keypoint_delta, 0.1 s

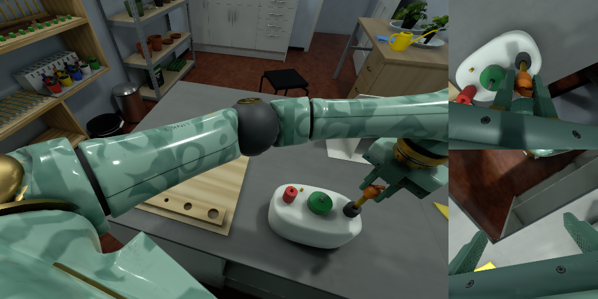R 369 409 -57, 0 100 0, -82 0 57, 110. L 328 373 219, 0 100 1, 51 1 -86, 24. Base. Head 35 47. Camera 598, 0 74 68, 100 0 0

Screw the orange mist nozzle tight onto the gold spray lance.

R500500500 L500499502480499515523500479
